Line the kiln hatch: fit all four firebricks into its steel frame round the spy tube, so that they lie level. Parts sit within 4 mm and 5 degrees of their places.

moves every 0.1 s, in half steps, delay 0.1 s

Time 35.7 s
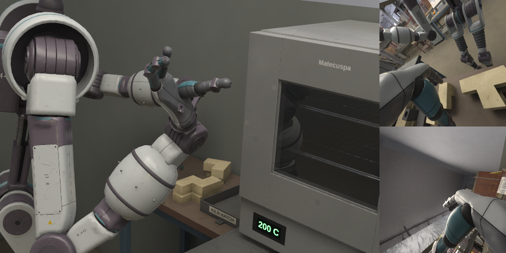C518 R503558518550444433414457472119t521486652i530630654m506630655e422683544 L495679704520598499535493594111t521509653i530381656m505375654e401630780

L420510551499530489500
L431518544498526490500
L443528536498522493500
L455532528500518494500
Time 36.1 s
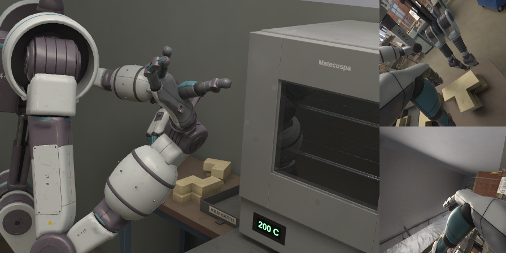C518 R503559518550444433414457472119t521486652i530630654m506630655e422683544 L479681714528596494553490584111t521509653i530381656m505375654e383623787

L468532520500514497500
L478528513500510497500
L489518507
L496508505500502500500
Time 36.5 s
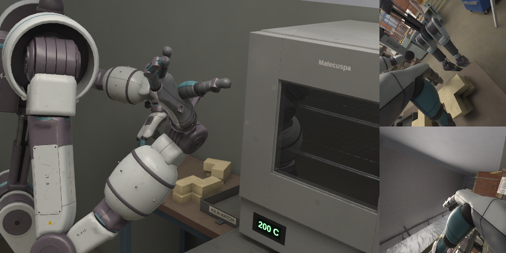C518 R503559518550445433414457472119t521486652i530630654m506630655e422683544 L472687718530595490561488579111t521509653i530381656m505375654e376621788

hold
L500500500
hold
L500506500t500499500m500501500
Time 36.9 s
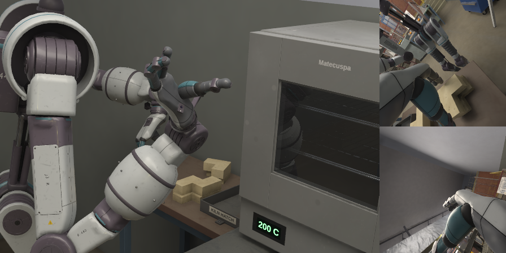C518 R503559518550445433414457472119t521486652i530630654m506630655e422683544 L471688718530595490562488578111t521509653i530381656m505375654e375621788

L500518500t500498500i500493498
L500528500t500493501i500497499m501503500
L499532502502502501500t500501500i500495498m501500500
L500528503i500497498
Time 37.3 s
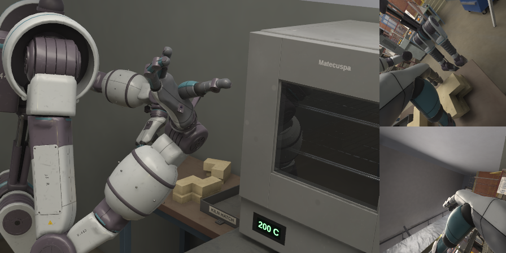C518 R503559518550445433414457472119t521486652i530630654m506630655e422683544 L471692718530595490562489578106t521504654i529380656m506377654e375622788

L500524503m500499500
L502516501500500500500i501495498
Li501495497
Li501494496
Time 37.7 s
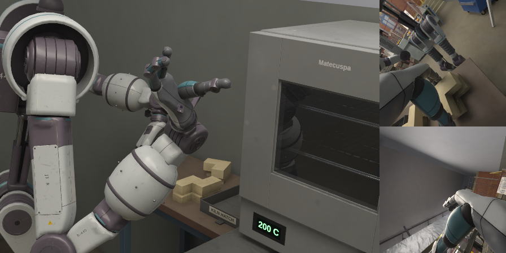C518 R503559518549445433414457472119t521486652i530630654m506630655e422683544 L471696719529595490562489577111t521509653i529379656m506376654e376624787

Li501496498
Li500499500
L498500499i500508501m500502500
Lt500496500m500505500
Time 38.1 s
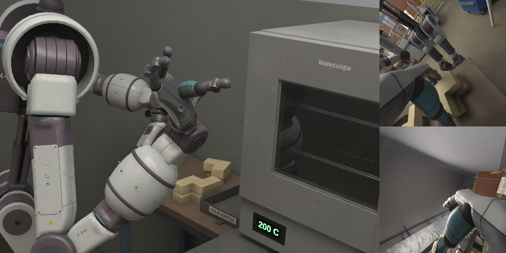C518 R503559518550445433414457472119t521486652i530630654m506630655e422683544 L471697719529595490562489577113t521509653i530374654m506376654e376624787

Li500507500m500505500
Li500506500m500505500
Lt500497499i500507500m500505500
Lt500496499i500502500m500505500
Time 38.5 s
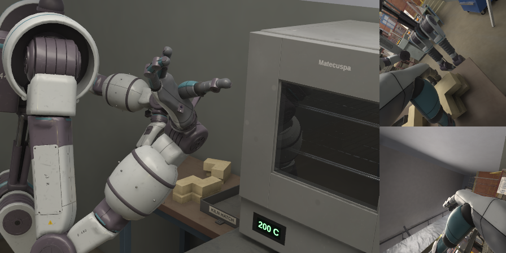C518 R503559518550445433414457472119t521486652i530630654m506630655e422683544 L471697719529595490562489577101t521504653i530385654m506382654e376624787

Lt500495500m500505500
Lt500500501m500505500
Lt500492501i500507501m500502500
Lt500480501i500514501m500505500
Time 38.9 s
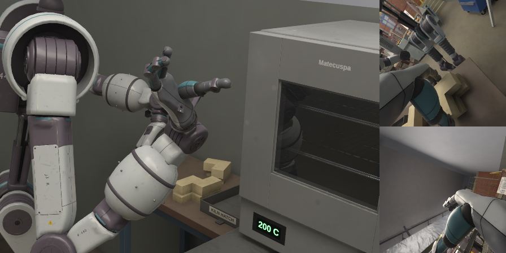C518 R503559518549445433414457472119t521486652i530630654m506630655e422683544 L471697719529595490562489577097t522503653i530385654m506386654e376624787

Lt501469500i499520501m500509500
Lt501467499i499522500m500510499
hold
Lt501469499
hold
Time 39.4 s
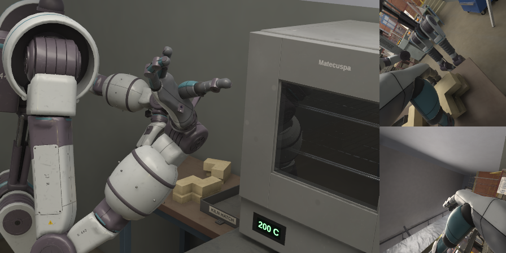C518 R503559518550445433414457472119t521486652i530630654m506630655e422683544 L471697719529595490562489577093t521500653i530386654m506386654e376624787

hold
L500486500
L500470500
L503446497
L505426494500502500500
L518414481500504500500e530482507
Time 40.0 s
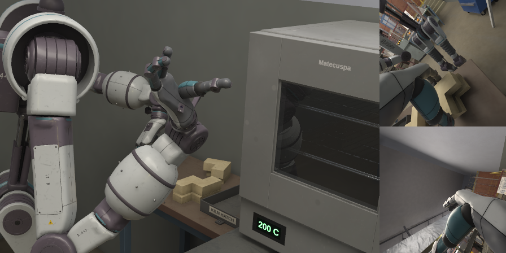C518 R503559518549445433414457472119t521486652i530630654m506630655e423683544 L471692719529595490562489577093t521499653i530386654m506386654e376622788

L534416466e552494500
L556438446497504500500e578518485
L572460430497504500500e595536471
L579482422e606544459
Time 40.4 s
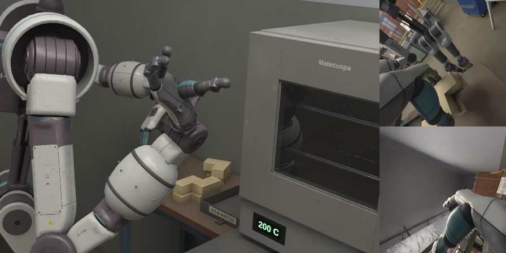C518 R503558518549445433414457472119t521486652i530630654m506630655e423683544 L477676713530595490564488576093t521499653i530386654m506386654e385621788

L580490421500504500500e607542454
L578496420e605536450
L578496420498504499500
L580494421500504497500
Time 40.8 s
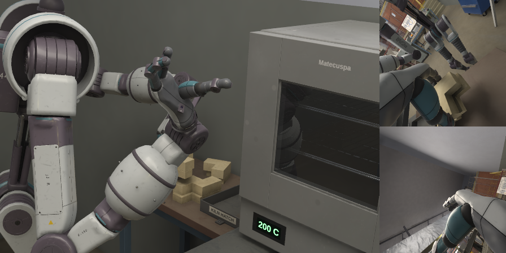C518 R504559518549445433414457472119t521486652i530630654m506630655e423683544 L494675697529595488566489574093t522499653i530386654m506386654e407630779

L580498421500504497500
L578498420498504499500
L580496421498504499500
L580496421498504499500
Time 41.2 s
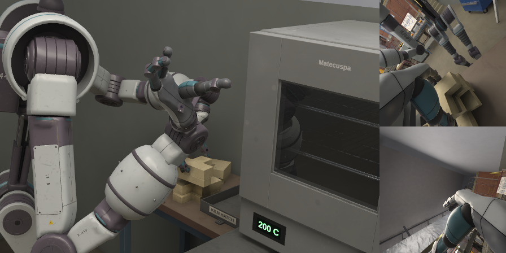C518 R503559518549445433414457472119t521486652i530630654m506630655e423683544 L510675681529595487568489572093t521499653i530386654m506386654e427635767

L579496422
L575496424500502497500
L571496429500504497500
L563500435
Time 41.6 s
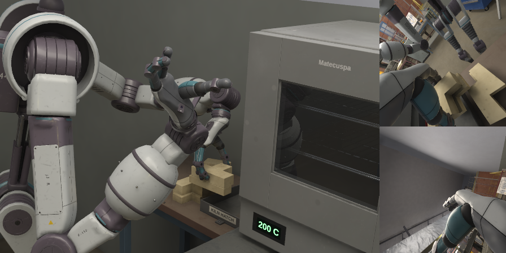C518 R503559518549445433414457472119t521486652i530630654m506630655e423683544 L527675666529595486570489570093t521499653i530386654m506386654e445636752

L556500446498502499500e554490446
L547504453498502499500e543490455
L541504461
L530508471
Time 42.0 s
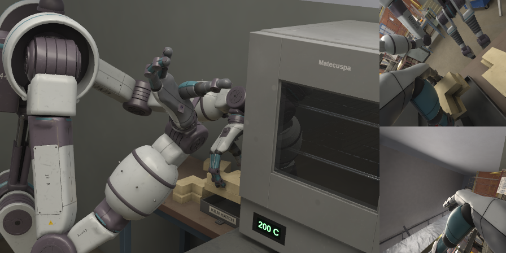C518 R503559518549445433414457472119t521486652i530630654m506630655e423683544 L539675654529595485572489569093t521499653i530386654m506386654e457634740

L522508477
L510504488
hold
L499496502
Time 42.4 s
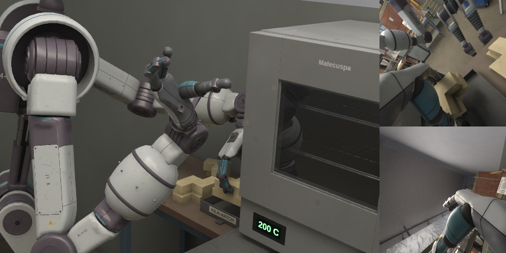C518 R503559518550445433414457472119t521486652i530630654m506630655e423683544 L544677649529595485572489568093t521499653i530386654m506386654e461634735

hold
hold
L497502497502502504500
L494508498503502505500
